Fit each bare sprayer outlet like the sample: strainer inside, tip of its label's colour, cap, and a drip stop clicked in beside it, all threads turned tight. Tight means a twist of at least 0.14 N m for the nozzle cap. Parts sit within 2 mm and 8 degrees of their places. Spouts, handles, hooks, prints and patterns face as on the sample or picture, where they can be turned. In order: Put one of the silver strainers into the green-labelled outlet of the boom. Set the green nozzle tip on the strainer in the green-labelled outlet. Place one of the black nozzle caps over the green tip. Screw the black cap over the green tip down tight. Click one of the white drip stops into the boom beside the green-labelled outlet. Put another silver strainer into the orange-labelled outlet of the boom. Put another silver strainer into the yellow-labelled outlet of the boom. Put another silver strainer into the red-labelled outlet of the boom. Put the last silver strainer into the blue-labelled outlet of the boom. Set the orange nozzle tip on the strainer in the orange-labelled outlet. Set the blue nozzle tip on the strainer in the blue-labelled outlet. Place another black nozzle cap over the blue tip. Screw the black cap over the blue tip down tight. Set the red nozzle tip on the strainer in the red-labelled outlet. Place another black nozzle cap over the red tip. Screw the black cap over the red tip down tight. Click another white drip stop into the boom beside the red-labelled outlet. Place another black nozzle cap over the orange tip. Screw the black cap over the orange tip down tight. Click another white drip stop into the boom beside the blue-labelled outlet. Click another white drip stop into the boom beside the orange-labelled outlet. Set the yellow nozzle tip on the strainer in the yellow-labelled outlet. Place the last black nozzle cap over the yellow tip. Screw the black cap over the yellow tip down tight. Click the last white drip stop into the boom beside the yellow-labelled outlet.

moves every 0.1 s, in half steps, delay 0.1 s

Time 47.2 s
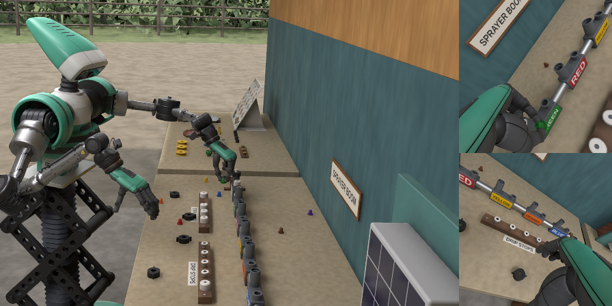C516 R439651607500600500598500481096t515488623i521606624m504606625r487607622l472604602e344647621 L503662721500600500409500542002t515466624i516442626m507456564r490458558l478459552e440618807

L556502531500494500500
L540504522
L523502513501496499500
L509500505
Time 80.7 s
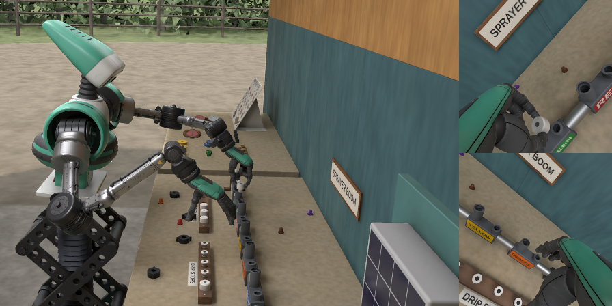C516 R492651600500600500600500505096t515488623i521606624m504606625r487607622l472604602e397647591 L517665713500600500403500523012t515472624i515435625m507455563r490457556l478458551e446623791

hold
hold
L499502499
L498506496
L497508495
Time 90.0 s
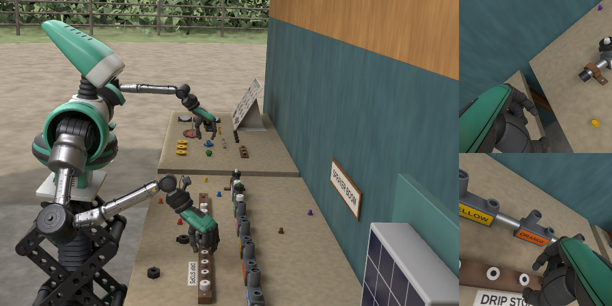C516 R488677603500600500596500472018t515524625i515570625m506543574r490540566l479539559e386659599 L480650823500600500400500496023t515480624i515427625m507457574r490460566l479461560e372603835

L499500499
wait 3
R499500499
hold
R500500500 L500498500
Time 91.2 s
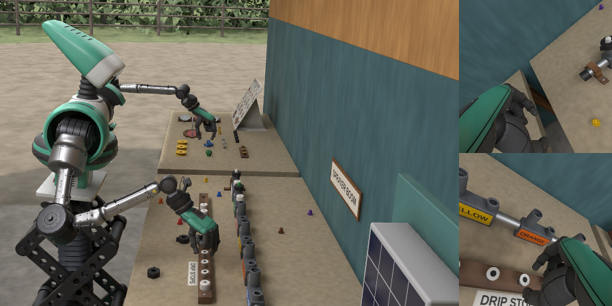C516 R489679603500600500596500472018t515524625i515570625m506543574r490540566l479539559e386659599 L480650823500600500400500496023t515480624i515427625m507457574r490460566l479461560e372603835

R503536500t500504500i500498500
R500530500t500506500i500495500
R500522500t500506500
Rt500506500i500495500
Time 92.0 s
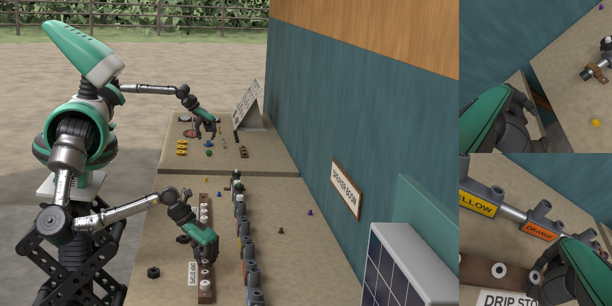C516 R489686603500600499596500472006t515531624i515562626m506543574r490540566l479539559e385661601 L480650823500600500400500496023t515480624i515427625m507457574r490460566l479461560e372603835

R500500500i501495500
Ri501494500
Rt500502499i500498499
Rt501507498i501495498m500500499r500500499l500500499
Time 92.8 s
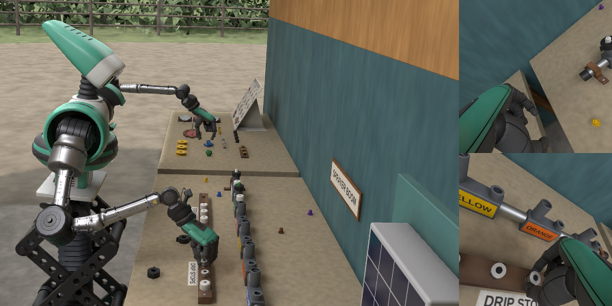C516 R489686602500600500596500472003t515532624i516557625m506544572r490540563l479540557e385661601 L480651823500600500400500496023t515480624i515427625m507457574r490460566l479461560e372603835

R507440501m500500497l501501498
R519420503499500501500m500500497r500500497l501501498
R544414504499498501500m500500497r500500497l500500498
R567418506499496504500
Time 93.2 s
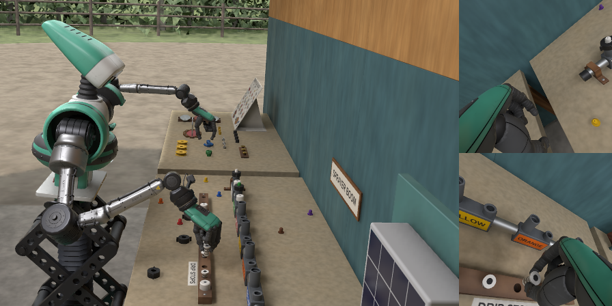C516 R492673603500600499596500472003t515532624i516557625m506544568r490540560l479540555e390658599 L480650823500600500400500496023t515480624i515427625m507457574r490460566l479461560e372603835

R585430506499496504500m500500497r500501497l500500498
R597446506
R594468506499498501500t500507498m500500497l500501498
R584484508499496501500
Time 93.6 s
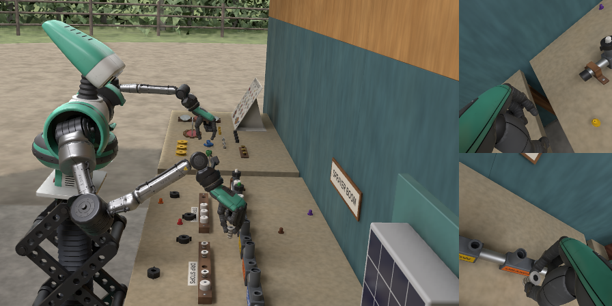C516 R510660604497600498596503474003t515532624i516557625m506544565r491541557l479540552e411649596 L480651823500600500400500496023t515480624i515427625m507457574r490460566l479461560e372603835

R563498508m500501498r499501499l500501499
R540504506499498499500
R519504503499498499500
Rr500502499
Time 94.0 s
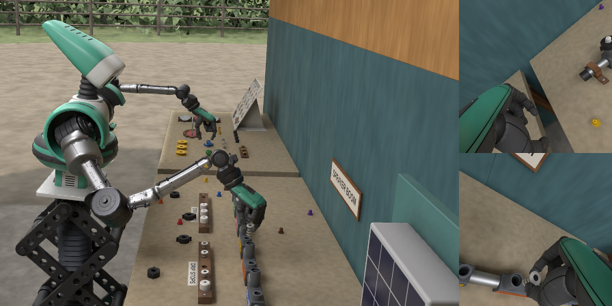C516 R522659605495600497597504476004t514532624i516557625m506545563r490541556l478541551e424645601 L480651823500600500400500496023t515480624i515427625m507457574r490460566l479461560e372603835

hold
hold
R500502500500500497500
R500506503500500494500
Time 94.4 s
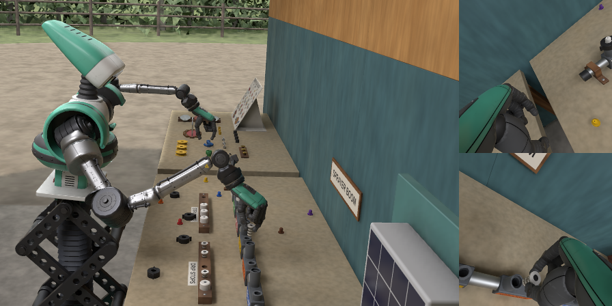C516 R522659605496600497597503476004t514532624i516557625m506545563r490543556l478541551e424646602 L480650823500600500400500496023t515480624i515427625m507457574r490460566l479461560e372603835

R499510504498500493500
R497510503498500490500
R499510501500500492500
R500510503500500494500
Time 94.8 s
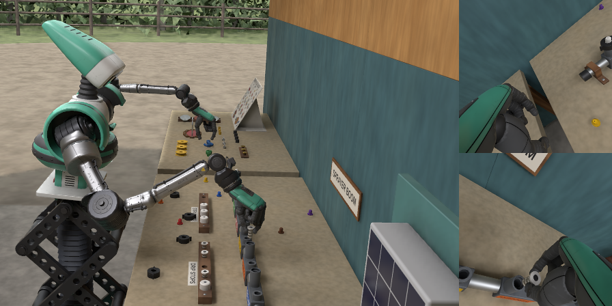C516 R522661606502600496597497476004t514532624i516557625m506545563r490543556l478541551e421647601 L480651823500600500400500496023t515480624i515427625m507457574r490460566l479461560e372603835

R500510503498500496500
R500510503498500496500
R500510500
R500508500
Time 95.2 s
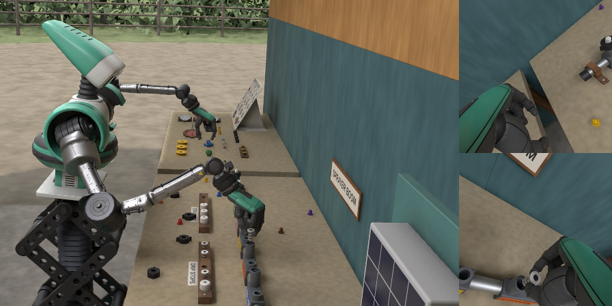C516 R522664606505600495597494476004t514532624i516557625m506545563r490543556l478541551e419649601 L480651823500600500400500496023t515480624i515427625m507457574r490460566l479461560e372603835

R500508500
R500510500
R500510500
R499510501
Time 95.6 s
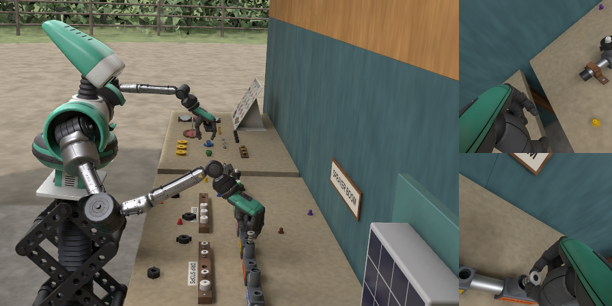C516 R522666606505600495597494476004t514532624i516557625m506545563r490543556l478541551e419650601 L480651823500600500400500496023t515480624i515427625m507457574r490460566l479461560e372603835

R499510501
R500508500
R499508499
R499510499
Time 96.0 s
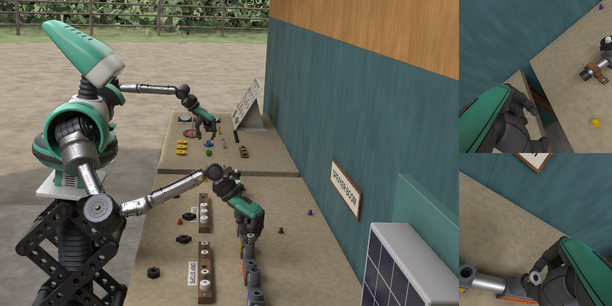C516 R522668606505600495597494476004t514532624i516557625m506545563r490543556l478541551e418650601 L480650823500600500400500496023t515480624i515427625m507457574r490460566l479461560e372603835

hold
R500502500
hold
Rt502507498
hold
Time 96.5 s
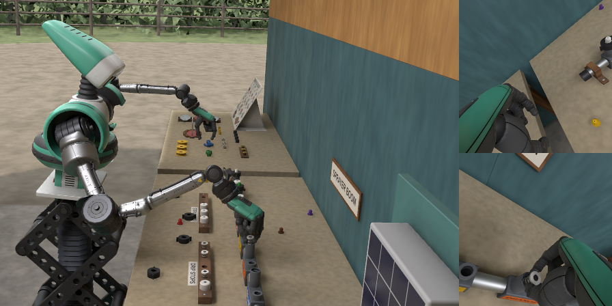C516 R522669606505600495597494476004t514532624i516557625m506545563r490543556l478541551e417651601 L480650823500600500400500496023t515480624i515427625m507457574r490460566l479461560e372603835

Rt501504499i501496499
Rt499500500i500499500
R500498500t499499500i500501500
Rt499498500i499502500
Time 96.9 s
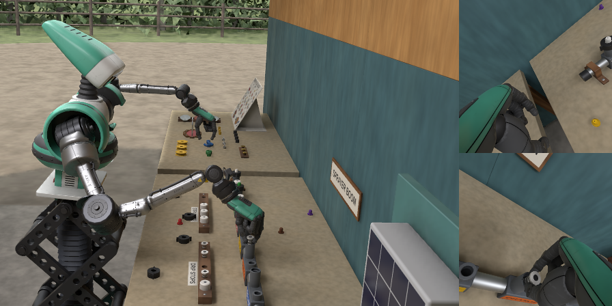C516 R522669606505600495597494476005t515531624i516557625m506545563r490543556l478541551e417651601 L480651823500600500400500496023t515480624i515427625m507457574r490460566l479461560e372603835

R500496500t500498500i500502500
Rt500497500i500503500
R500496500t500495500i499508500m500498503r500498504l500500502
Rt501497500i499508500m500499503r500499504l500499503
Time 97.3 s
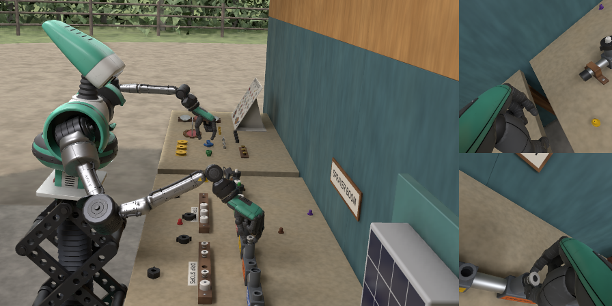C516 R522668606505600495597494476009t514528624i516560625m506545563r490543556l478541551e418651601 L480651823500600500400500496023t515480624i515427625m507457574r490460566l479461560e372603835

R497492500m500499508r500498507l501498506
R490484502t501498500i500505500
R475482507501498501500m500500504r500500504l500500503
R451486516501496501500m500500502r500500502l500500502
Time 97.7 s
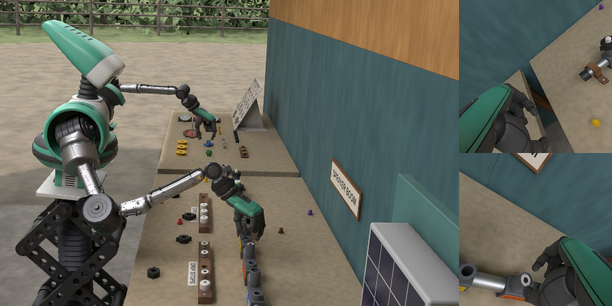C516 R521666607505600495597494476015t515525624i515569625m507543571r490541563l479539557e417650601 L480651823500600500400500496023t515480624i515427625m507457574r490460566l479461560e372603835

R429496523503494503500m500500502r500500502l500500502
R414508528503494503500
R410522529503494505500m500500502
R410534529503494505500m500500502r500499501
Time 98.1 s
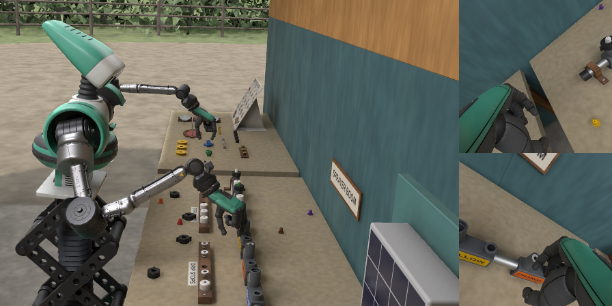C516 R506666612504600497598495480017t515524624i515570625m507543573r490541565l479539559e407652597 L480651823500600500400500496023t515480624i515427625m507457574r490460566l479461560e372603835

R421540526503494505500
R436542521502494504500
R455538514502496504500
R472530510503496503500
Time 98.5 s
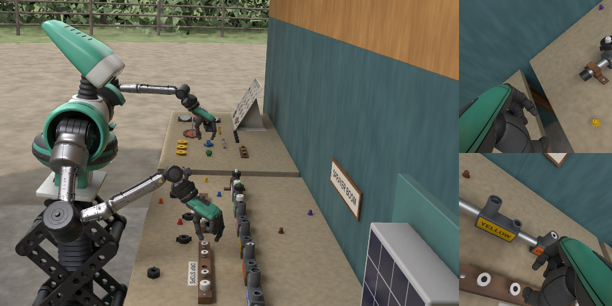C516 R491674617502600499599498484017t515524624i515570625m507543574r490540566l479540559e391655596 L480650823500600500400500496023t515480624i515427625m507457574r490460566l479461560e372603835

R485518505
R494508500500498503500
hold
hold
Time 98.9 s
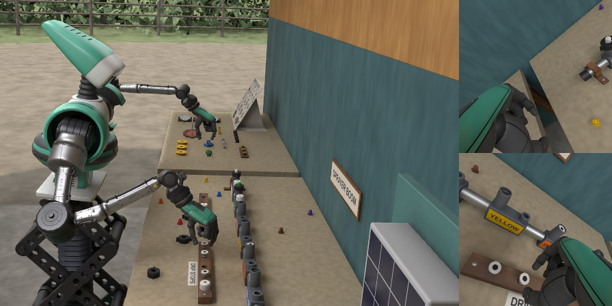C516 R488677617500600499599500486017t515524624i515570625m507543574r490540566l479540559e387657597 L480650823500600500400500496023t515480624i515427625m507457574r490460566l479461560e372603835

hold
R504512501
R507524501
R507532501
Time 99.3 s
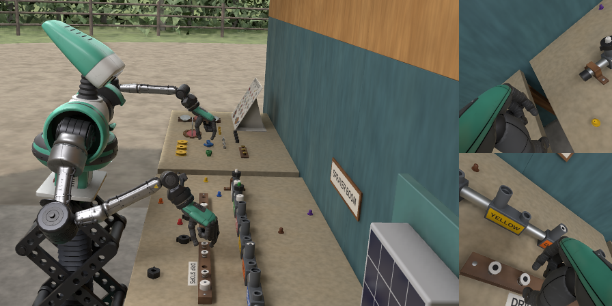C516 R488679618500600499599500486017t515524624i515570625m507543574r490540566l479540559e387657597 L480650823500600500400500496023t515480624i515427625m507457574r490460566l479461560e372603835

R503534500t500502500i500498500
R500530500501500499500t500504500i500496500
R500520500i500496500
R500510500t500503500i500496500
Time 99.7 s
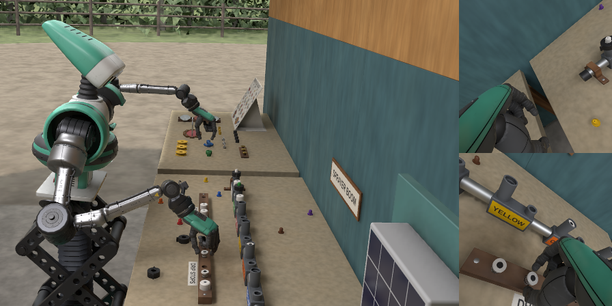C516 R489686618500600500599500486014t515527624i515568625m507543574r490540566l479540559e386658599 L480651823500600500400500496023t515480624i515427625m507457574r490460566l479461560e372603835

Rt500503500i500496500
Ri500496500
Rt500503500i500495500
Rt500503500i500495500
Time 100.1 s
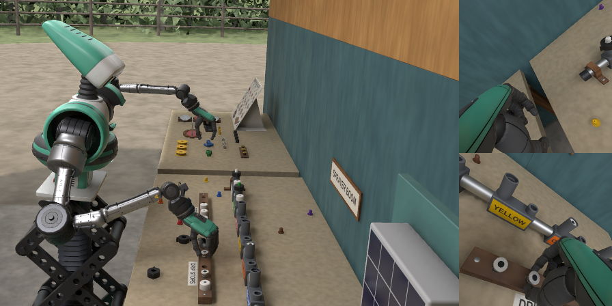C516 R489687618500600500599500486008t515530624i516563625m507543574r490540566l479540559e385659599 L480651823500600500400500496023t515480624i515427625m507457574r490460566l479461560e372603835

Rt500503500i501495500
Rt500503501i501494500
Rt500503500i501493499
Rt499500500i500497499
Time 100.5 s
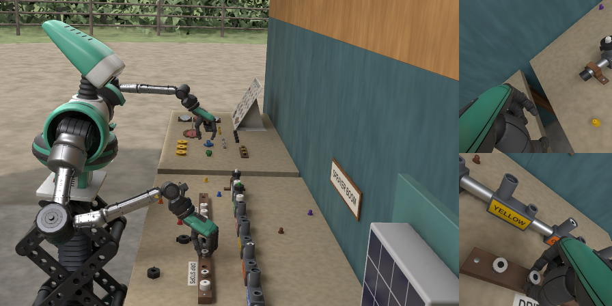C516 R489686618500600500599500486004t515532625i516560626m507543574r490540566l479540559e385659599 L480651823500600500400500496023t515480624i515427625m507457574r490460566l479461560e372603835

Rt500505498i500494498m500500499r500500499
R500498500t501510497i501491497m500500497r500500497l500500497
R500486500l501500497
R501470501m500500497r500500497
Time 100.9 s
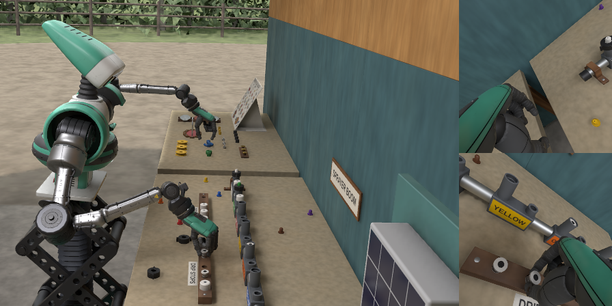C516 R489686618500600500599500486003t515533624i516558626m507543573r490540564l478540558e385659599 L480651823500600500400500496023t515480624i515427625m507457574r490460566l479461560e372603835

R504448504m500500497r500500497l501501498
R513428512499498499500m500500497l500500498
R530420527499496499500m500500497r500500497l500500498
R546422541499494499500m500500497r500500497l500500498
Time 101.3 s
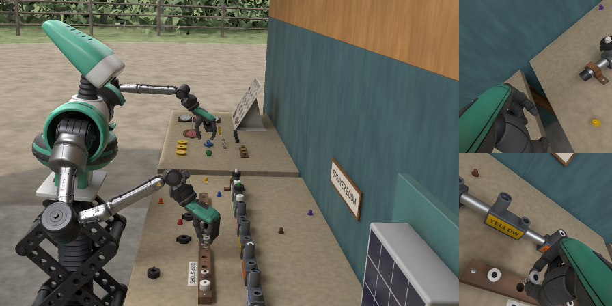C516 R491674619501600500599499487002t515533624i516558626m507544569r490540561l479540555e390657597 L480650823500600500400500496023t515480624i515427625m507457574r490460566l479461560e372603835

R560434553499494499500
R569448561497494497500m500500497r500501498l500501498
R575464566498494496500
R576472568500494494500m500500497r500501498l500501498
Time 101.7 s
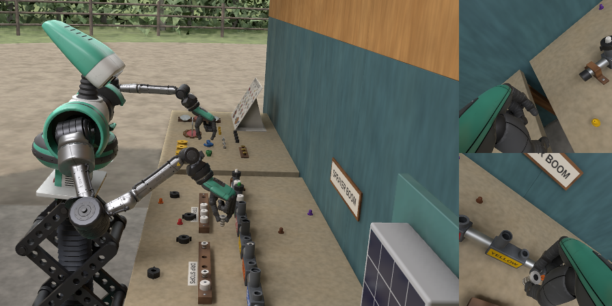C516 R504662631502600498600498491003t515533624i516558626m507544566r490540558l479541553e409652598 L480650823500600500400500496023t515480624i515427625m507457574r490460566l479461560e372603835

R569484561
R557494550498496496500
R540502536498496496500m500501499r499502499
R526504525500496497500
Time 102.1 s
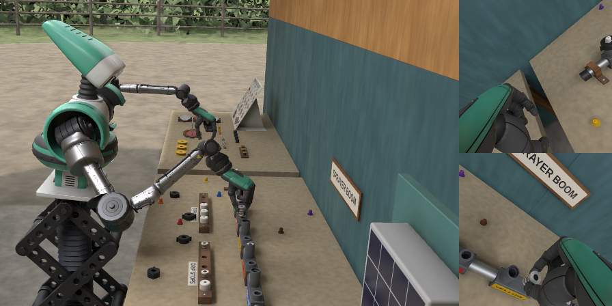C516 R517659643504600497600496494003t515533624i516558626m507544564r491541556l478541551e425652608 L480651823500600500400500496023t515480624i515427625m507457574r490460566l479461560e372603835

R512502511
hold
R500498500500500497500
hold
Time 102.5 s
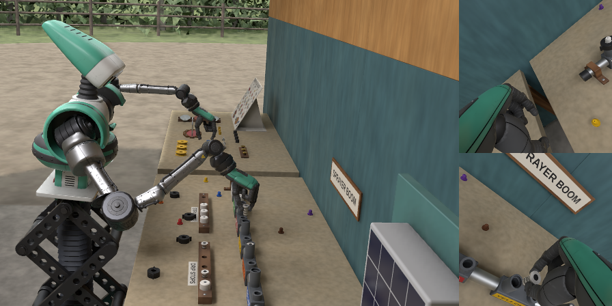C516 R520660645505600497600495496003t515533624i516558626m507545563r490542556l478541551e428652610 L480651823500600500400500496023t515480624i515427625m507457574r490460566l479461560e372603835

hold
hold
R501504501
R502508504
R500510506499500499500
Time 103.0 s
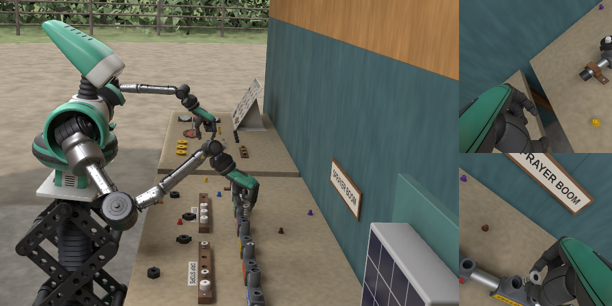C516 R520660645505600497600494496003t515533624i516558626m507545563r490542556l478541551e427652610 L480650823500600500400500496023t515480624i515427625m507457574r490460566l479461560e372603835

R502510504
R502510504
R500510503
R500510503
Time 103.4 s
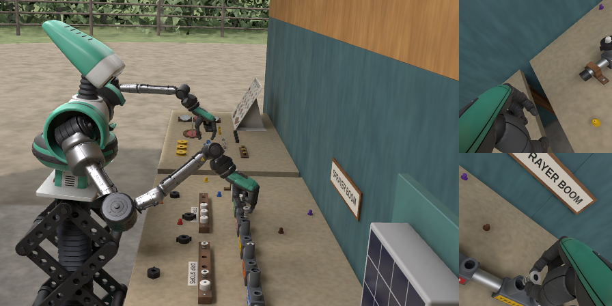C516 R520663646506600496600494496003t515533624i516558626m507545563r490542556l478541551e427653611 L480651823500600500400500496023t515480624i515427625m507457574r490460566l479461560e372603835

R501510501
R500510500
R500510500
R500510500
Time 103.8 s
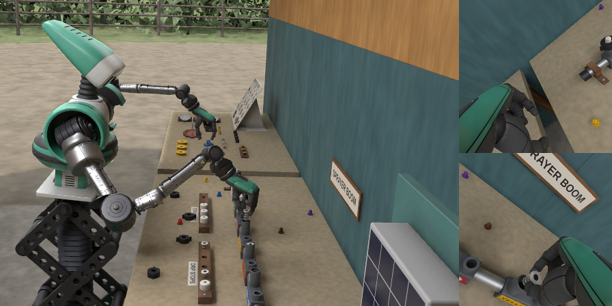C516 R520665647506600496600494496003t515533624i516558625m507545563r490542556l478541551e426654611 L480651823500600500400500496023t515480624i515427625m507457574r490460566l479461560e372603835

R500510500
R500510500
R500510500
R500510500
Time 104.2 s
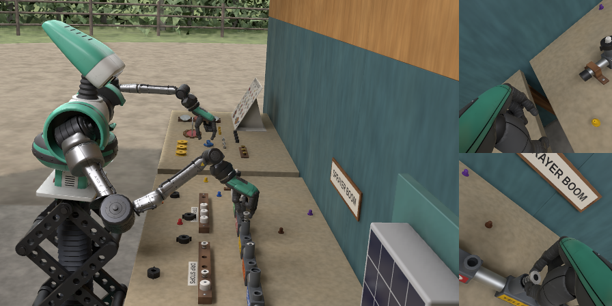C516 R521667647506600496600494496003t515533624i516557625m507545563r490542556l478541551e426654611 L480651823500600500400500496023t515480624i515427625m507457574r490460566l479461560e372603835

R499510499
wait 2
Rt501507498i501494498
R500498500t500503499i500498499
Rt500499500i500501500
R500496500t500499500i500501500
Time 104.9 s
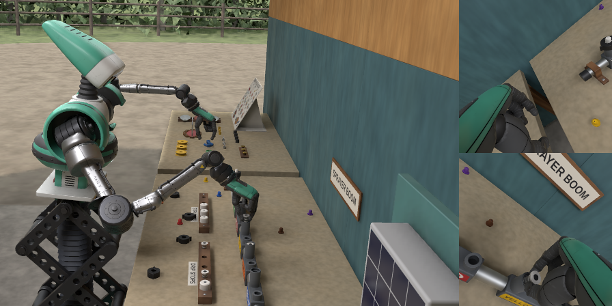C516 R520669646506600496600494496003t515533624i516558625m507545563r490542556l478541551e425655611 L480651823500600500400500496023t515480624i515427625m507457574r490460566l479461560e372603835

Rt500498500i500502500
R500496500t500498500i500502500
Rt500495500i499506500m500500501r500500501l500500501
R499496501t500498500i499504500m500500502r500500503l500500503
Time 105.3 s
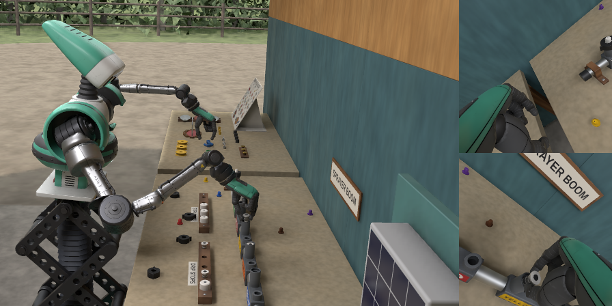C516 R520668646506600496600494496007t515531624i516560625m507545563r490542556l478541551e425655611 L480651823500600500400500496023t515480624i515427625m507457574r490460566l479461560e372603835

R494488498t500493500i499508500m500499507r500499503l500499503
R486482495500498500500t500496500i500506500m499499505r500498507l501498506
R465482485500498503500m499497505l500499503
R442490475502498504500m500499504r500500504l500500503
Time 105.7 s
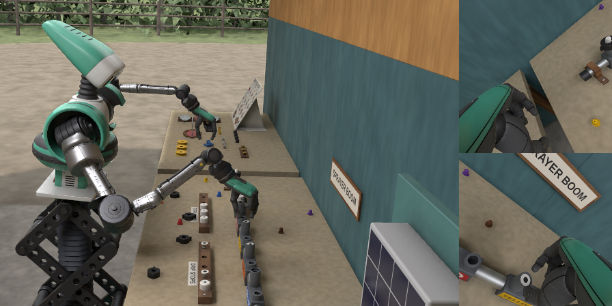C516 R519666646506600496600494496016t515525624i515568626m507544569r490541560l478540555e425654610 L480651823500600500400500496023t515480624i515427625m507457574r490460566l479461560e372603835

R423504466502498504500r500500502l500500502
R413516463503496503500m500500502r500500502
R413528463503496505500m500501502
R417536464l501500501
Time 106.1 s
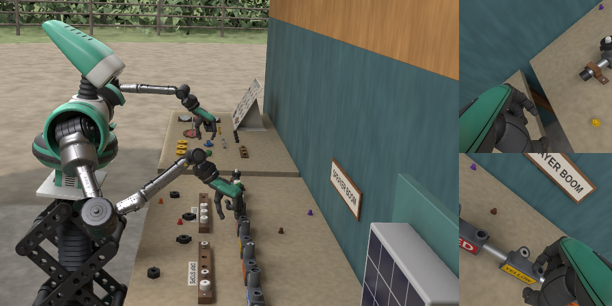C516 R505666640504600497600495498017t515524624i515570626m507542572r490541565l478540558e412654601 L480651823500600500400500496023t515480624i515427625m507457574r490460566l479461560e372603835

R432540471503498505500r500500501
R446540479
R465534485502498504500
R480524490l500499501
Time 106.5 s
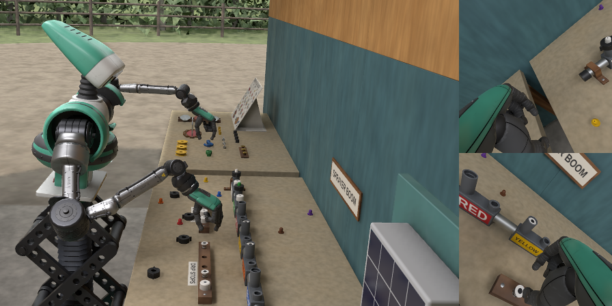C516 R490674634502600500600498500018t515524624i515570626m507543574r490540566l479540559e394653595 L480650823500600500400500496023t515480624i515427625m507457574r490460566l479461560e372603835

R491512495500498503500
hold
hold
R500500500
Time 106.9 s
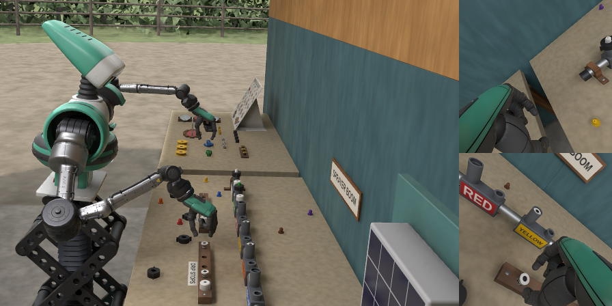C516 R487677632500600500600500501018t515524624i515570626m507543574r490540566l479539560e390653594 L480650823500600500400500496023t515480624i515427625m507457574r490460566l479461560e372603835

R500502500
R504512501
R507524501
R507532501
R503534500t500503500i500497500
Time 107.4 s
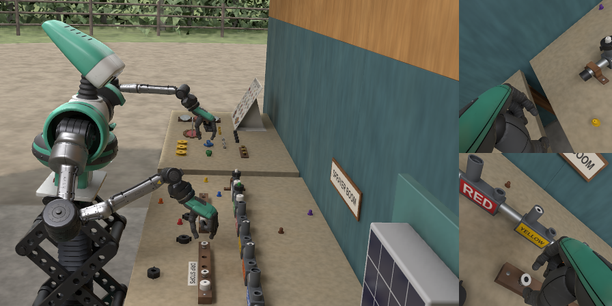C516 R488680633500600500600500501018t515524624i515570626m507543574r490540566l478539560e391654595 L480650823500600500400500496023t515480624i515427625m507457574r490460566l479461560e372603835

R501528501t500505500i500494500
R500520500
R500510500t500504500i500494500
Rt500504500i500494500
